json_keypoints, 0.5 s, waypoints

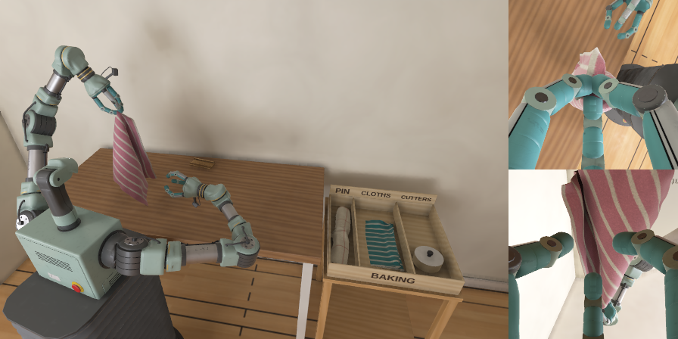R 448 -78 1074, 3 100 2, -87 2 50, 39, tips 0 -28 147, 24 14 146, -24 14 146. L 441 95 1385, 23 -46 -86, -46 -83 32, 0, tips 0 5 147, 4 -4 147, -11 -7 146. Base. Camera -457 -853 1880, 77 32 -55, 38 -93 -2
{"right": {"points": [444.7, -198.4, 1071.9, 473.7, -78.9, 1059.3, 422.4, -77.9, 1088.5], "thumb": [0.0, -27.6, 146.8], "index": [24.0, 13.6, 146.3], "middle": [-23.8, 13.6, 146.3]}, "left": {"points": [413.8, 150.0, 1487.9, 436.4, 86.3, 1388.3, 445.6, 102.9, 1381.8], "thumb": [0.0, 5.3, 146.7], "index": [4.4, -4.0, 147.5], "middle": [-11.0, -6.7, 146.2]}, "base": [0.0, 0.0, 0.000]}

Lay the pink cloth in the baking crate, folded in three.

{"right": {"points": [467.6, -190.4, 1053.9, 483.7, -68.3, 1043.3, 445.8, -73.8, 1088.8], "thumb": [0.0, -27.8, 146.9], "index": [24.3, 13.8, 146.4], "middle": [-24.1, 13.9, 146.4]}, "left": {"points": [414.4, 157.4, 1496.6, 423.7, 86.1, 1399.4, 441.0, 107.2, 1389.9], "thumb": [0.0, -10.4, 137.7], "index": [-16.4, 9.1, 131.5], "middle": [6.8, 4.0, 134.6]}, "base": [-0.1, 0.0, 0.000]}
